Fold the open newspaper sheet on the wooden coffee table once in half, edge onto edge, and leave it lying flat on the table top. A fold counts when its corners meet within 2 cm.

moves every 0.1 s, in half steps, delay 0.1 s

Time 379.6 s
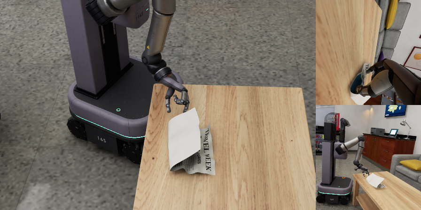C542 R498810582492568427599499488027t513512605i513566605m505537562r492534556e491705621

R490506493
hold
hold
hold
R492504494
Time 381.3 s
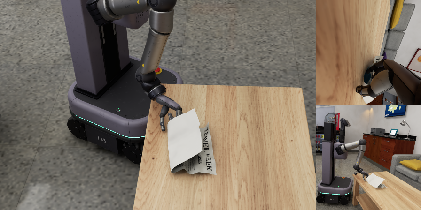C542 R494818570493568427599499490027t513512605i513566605m505537562r492534556e491715610

hold
hold
hold
Rt500501499
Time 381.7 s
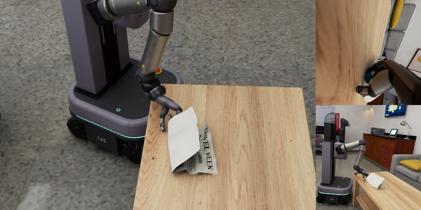C542 R494819570493568427599499490027t512512605i513566605m505537562r492534556e491715610

hold
hold
hold
hold
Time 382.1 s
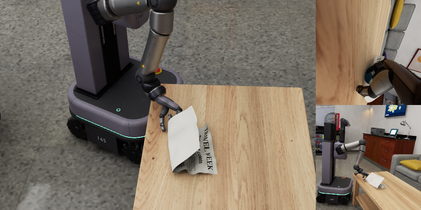C542 R494819570493568427599499490025t513513604i513566605m505537562r492534556e491715610

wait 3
R504498500502500506500t500501501i500498500
R508496500501502510500t500510501i500490500
R512496501503502512500t500503500i500496500
R512496501503500512500t501509498i501492498m500500498r500500498
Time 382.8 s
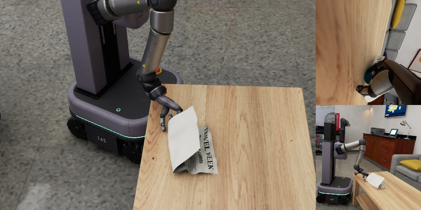C542 R495818570490568427599503489019t513518605i513561606m505537562r492534556e491714612

R512496499505500512500t501513497i501487497m500500497
R510496499507500514500t500503500i500496500m500500501r500500501
R510496499507500518500t499498501i499502501
R508496500509500521500t500499501i500501501m500500501r500500501
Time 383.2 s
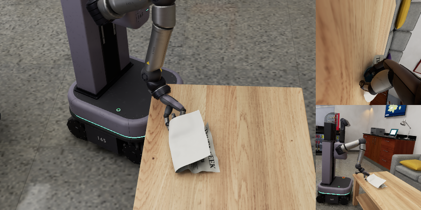C542 R497818570485569430599511489007t513526603i513553604m505537561r492534555e491711615

R508496500507502520500t501506499i501494499m500500498r500500498
R504496500505502516500t501511497i501490497
Rm500500497r500500497
R500498500502500504500t500503500i500498500m500500497
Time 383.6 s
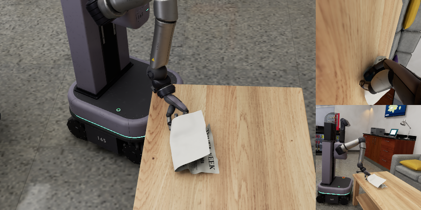C542 R498818570477570432597521489000t514531602i514547603m505537560r492534554e492709618

R500498500t499498501i499502501r500500498
Rt499497501i499503501m500500497r500500498
Rt499498501m500500498
Rt500498501i500502501m499500500r500501499
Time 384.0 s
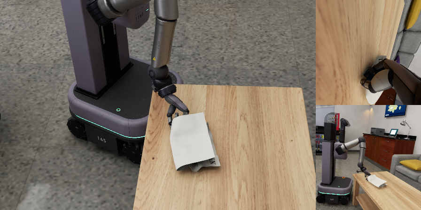C542 R498818569476570433597523489001t513530603i513549604m506537556r492534551e492709618

Rt500498501m500500502r500501501
Ri500501501
Rm500500502r500500502
Rm500500502
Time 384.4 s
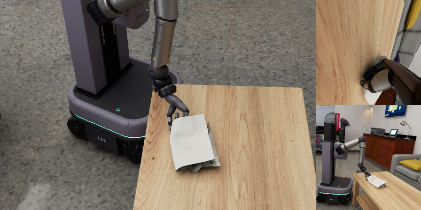C542 R498818569476570433597523489003t513528604i513551605m505537558r492535552e492709618

hold
Rr500499501
R502500502502500504500t500503499i500497499m500500501
R506500500505500512500t501507498i501493498m500500499
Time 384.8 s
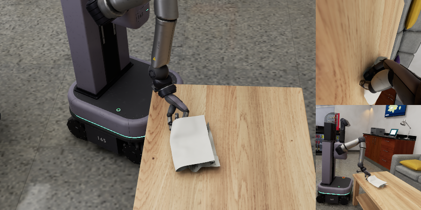C542 R497818569476570433597523489003t513528604i513550605m505537560r492534553e492709618

R510500499511502521500t501510497i502490497m500500497r500500498
R510500497516504527500i501492497
R508498496522508531500t500506498m500500497r500500498
R508498496526510534500m500500497r500500498
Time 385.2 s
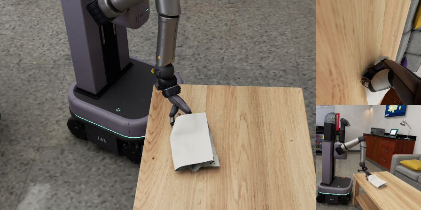C542 R499818569465571439593536490000t514533603i514545603m505537557r492534551e492707621

R506496498526510534500r500500498
R506496498524510531500m500500498r500500498
R504498498520510529500m500501498r500500498
R504498498516510527500r500501498
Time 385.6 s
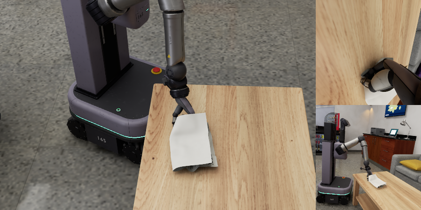C542 R499818569449571451584554491000t514533603i514544603m506537554r492534549e493707623

R502500500513508523500
R502500500509506517500
Rr500501499
hold
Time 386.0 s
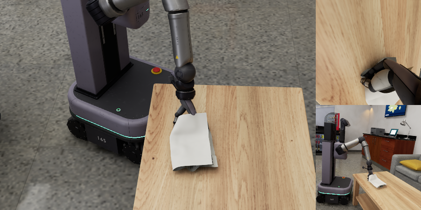C542 R499818569440568458577563492000t514533603i514544603m506538553r492535547e495709624

hold
hold
R496496502496496494500
R492494504491494487500t499503499i500498500m500500501r500500501
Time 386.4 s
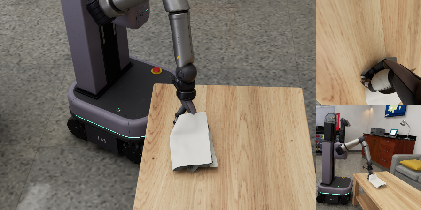C542 R499818569440568458577563492000t514533603i514544603m506538553r492536547e495709624

R488490505485490479500t499496500i499506501m500500502r500499504
R486490505480488473500t499489502i499513502m500497506r500497506
R485490509476488469500t499487502i498514502m500499505r500498506
R487492513474488466500i499509501r500500505
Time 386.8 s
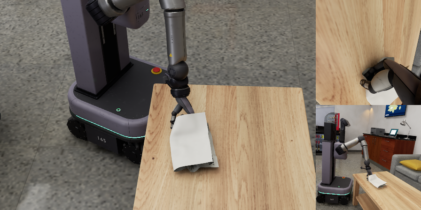C542 R497816570455571446587548491011t513523605i513556605m506536558r492533553e492705624

R489492521476490467500m500500502
R490490529478492469500m500500502e498496500
R494488542482494471500
R495486550483496475500m500500502
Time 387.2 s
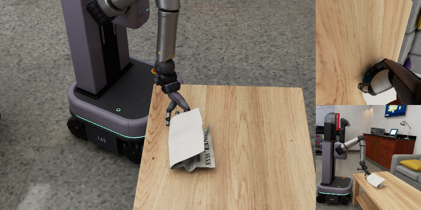C542 R496815573468571437594533490015t512520605i513558605m506536560r492534555e492704624

R499484558487496477500e503492518
R500480564493498480500e493484512
R502476566497500484500e487476511
R504472562497500486500e483472511
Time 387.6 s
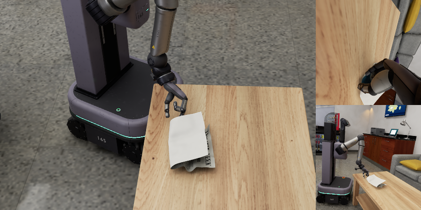C542 R497812583478570433597521490015t512520605i513559605m506536562r492534555e491702627

R505474552498500492500e481474511
R506478540e481476509
R505486524
R503492512
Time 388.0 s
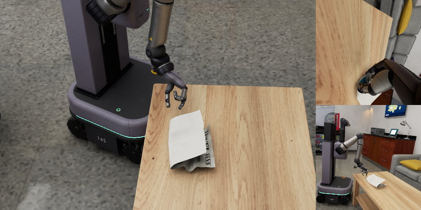C542 R498809590480571432598517490015t512520605i513559605m506536562r492534555e489699628

hold
hold
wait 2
R514484501
R532468498502500498500
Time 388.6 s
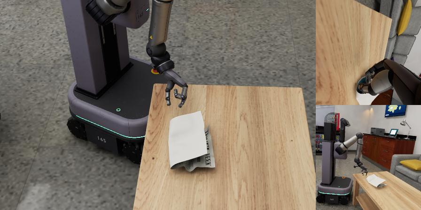C542 R499808591480571432598518490015t512520605i513559605m506536562r492534555e488698629

R560448496506502498500
R579434493508502498500e456448539
R589428491508502498500e454452537
R587430491508500498500e464464538
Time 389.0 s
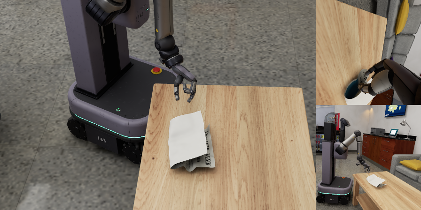C542 R509799590480573435598517489015t512520605i513559605m506536562r492534555e482690635

R570442494e474476529
R554456495504500500500e483484519
R532472498
hold
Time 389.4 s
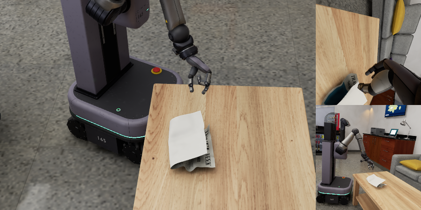C542 R519791589480575437598518490015t512520605i513559605m506536562r492534555e479687639

hold
hold
hold
R501492490506500494500t500496500i500504500
R503482476511498489500t500488500i500512500
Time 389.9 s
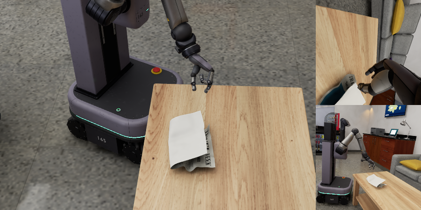C542 R520791589480575437598517490016t512519605i513559605m506536562r492534555e478687639

R503470454519496481500t500480500i500520500
R500464436525496477500t500475499i500523500
R491464417530494474500t500480498i500519498
R483470409530494474500
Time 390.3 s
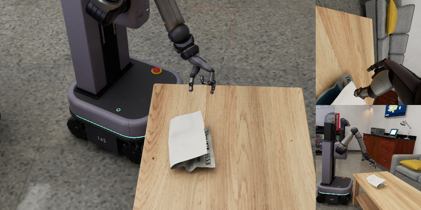C542 R521786581489583446599508493051t512496605i512582605m506536562r492534555e464684621

R478478405530494474500
R472484404528496474500
R468492404528496474500
R466498404528496474500
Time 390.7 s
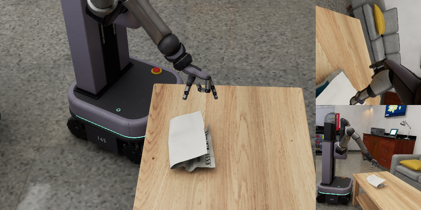C542 R518783566504592460600494496061t512489603i512589604m506536562r492534555e442691600

R464506404528494474500
R464510406528494474500
R461520408530494474500
R461526410530494474500
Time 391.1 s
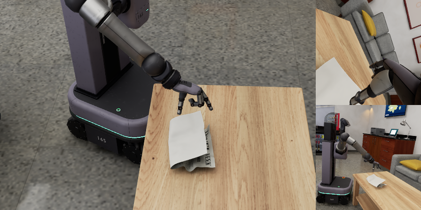C542 R512784551519595476598480497061t512489603i512589604m506536562r492534555e425708587

R463538414532496474500e455620455
R467544420530496474500e474616462
R470554432523498477500e492600471
R475558444515498485500
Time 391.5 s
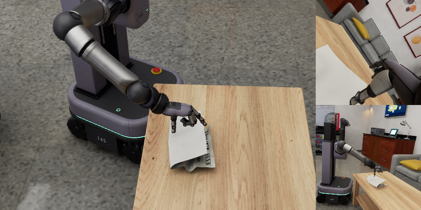C542 R508790537533594494594467496061t512489603i512589604m506536562r492534555e420726581

R482554463
R491544477
R497528490
hold
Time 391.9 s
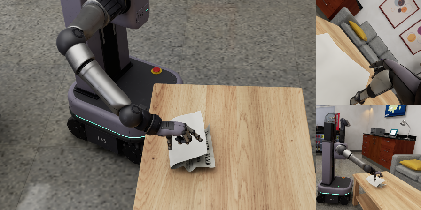C542 R505799531538593499592462494061t512489603i512589604m506536562r492534555e422734578

hold
hold
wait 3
R508508502
R516518503498500500500
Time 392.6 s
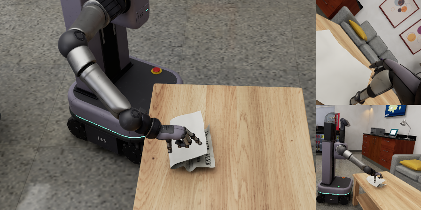C542 R505800531538593498592462494061t512489603i512589604m506536562r492534555e422734578

R520522503
R518520501
R516518501
R516518501
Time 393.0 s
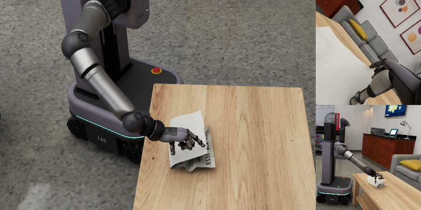C542 R508803531538593498592462495061t512489603i512589604m506536562r492534555e426736577

R518518501
R520518499
R520520499
R520520501
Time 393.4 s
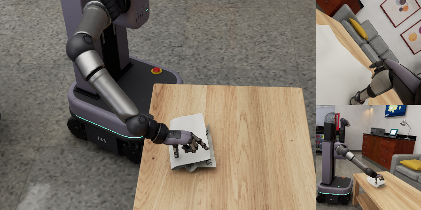C542 R511807531538593498592462495061t512489603i512589604m506536562r492534555e429737577

hold
R508506502
hold
hold
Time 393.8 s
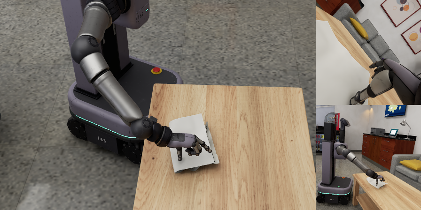C542 R513809531538593498592462495061t512489603i512589604m506536562r492534555e431738576

hold
hold
hold
hold
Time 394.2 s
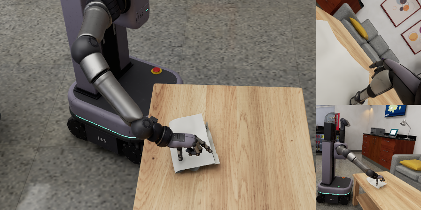C542 R513809531538593498592462495061t512489603i512589604m506536562r492534555e431739576

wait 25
R506508500500502506500
R510518501501502510500
R516524501501500512500
R516524501501500512500
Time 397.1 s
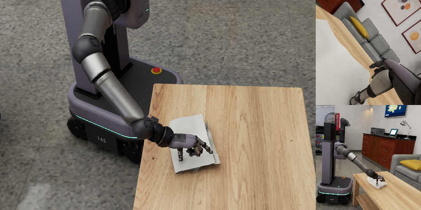C542 R514811531535594498594465494061t512489603i512589604m506536562r492534555e435738576

R514520503499500510500
R508518502500500508500
R504514502
R502510500
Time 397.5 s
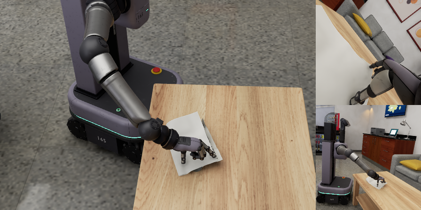C542 R515815531530595498595470494061t512489603i512589604m506536562r492534555e439739576

hold
hold
Rt500501500
R498502502500500500500
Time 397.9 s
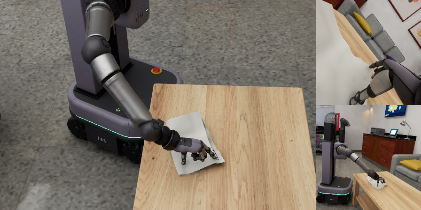C542 R516815531529596498596471494061t513489603i512589604m506536562r492534555e439739576

hold
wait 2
Rt501502501
hold
hold
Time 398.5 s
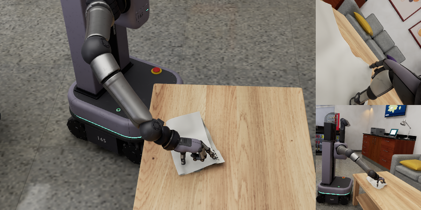C542 R516815531528596498596471494061t512489603i512589604m506536562r492534555e439739576

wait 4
Rt501501500
hold
hold
hold
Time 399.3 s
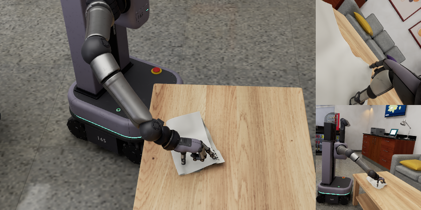C542 R516815531528596498596471494060t513490603i512589604m506536562r492534555e439739576

Rt501502500
hold
Rt501502500
Rt501502500
Rt501504500
hold
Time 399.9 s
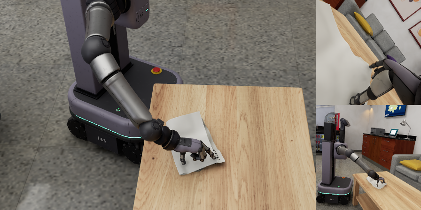C542 R515815531528596498596472494059t513491603i512589604m506536562r492534555e439739576

Rt500503501
hold
hold
hold
Rt500501500
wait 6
R500492502
R500480502
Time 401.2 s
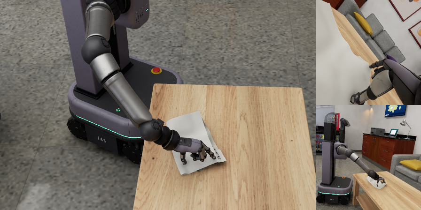C542 R516815531528596498596472494057t513494603i512589604m506536562r492534555e439739576

R500460506
R499440510t499497500
R499422520500498502500t499496500
R498412530500496504500
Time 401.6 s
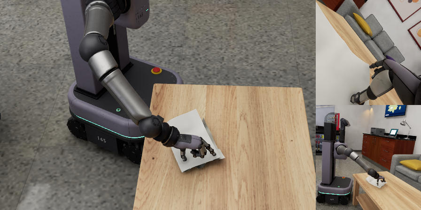C542 R516809532529596498596471494058t513492603i512589604m506536562r492534555e436733577

R498410542500492508500t500498500
R499414552501488510500
R498428560501486512500
R498442562501486514500
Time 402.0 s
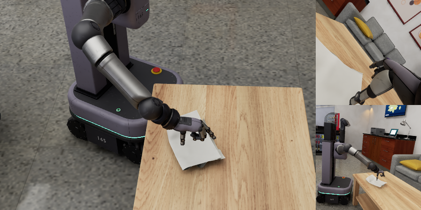C542 R515795539525597499597475499061t513489603i512589604m506536562r492534555e433721580

R501462556499488512500
R501476546499490510500
hold
R501494514
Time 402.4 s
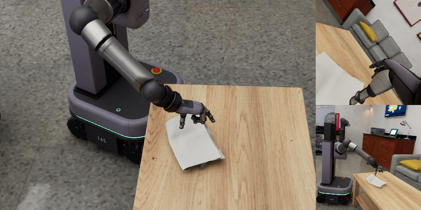C542 R515789547519598501598481505061t513489603i512589604m506536562r492534555e433714583

hold
hold
hold
hold
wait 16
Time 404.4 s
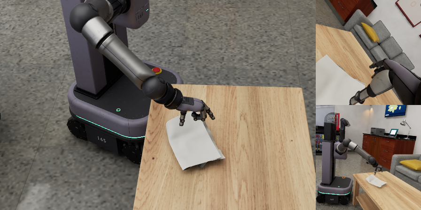C542 R515789548518598501598482506061t513489603i512589604m506536562r492534555e433713583

hold
hold
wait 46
R491500514500498498500
R478504525
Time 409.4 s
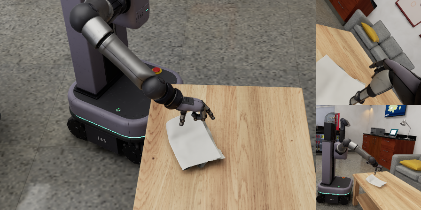C542 R515789548518598501598482506061t513489603i512589604m506536562r492534555e433714583

R464508538500496494500
R453516547501496490500
R449528553501494486500
R453538551503494484500
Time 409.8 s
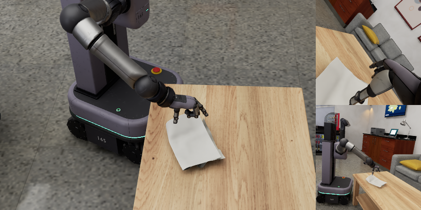C542 R508791555523597502597477508061t513489603i512589604m506536562r492534555e422716584

R466544540503492486500
R480544527503494488500
R495542514
R506538506500498496500
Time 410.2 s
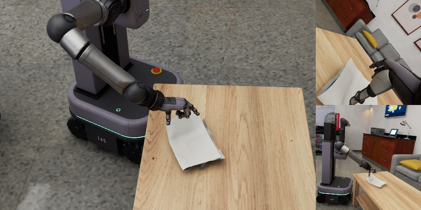C542 R504798560530595504595470511061t513489603i512589604m506536562r492534555e414724583

R510536503
R514536503
R514536505
R516536505
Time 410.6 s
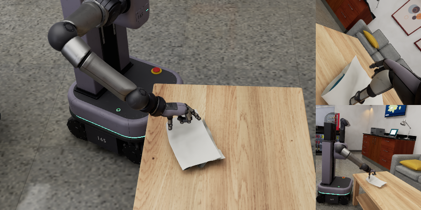C542 R506804561530595504595469511061t513489603i512589604m506536562r492534555e415730581

R516534507
R516532507
R514532507
R512530505
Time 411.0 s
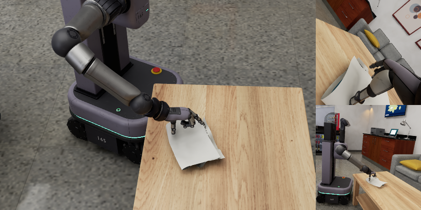C542 R508810562530595504595469511061t513489603i512589604m506536562r492534555e418734580

R512526505
R510522505
R508518502
R504512502
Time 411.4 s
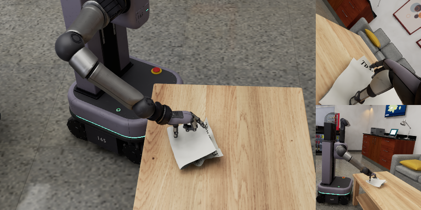C542 R510814562530595504595469511061t513489603i512589604m506536562r492534555e420737579

hold
R500502502
Rt500501500
hold
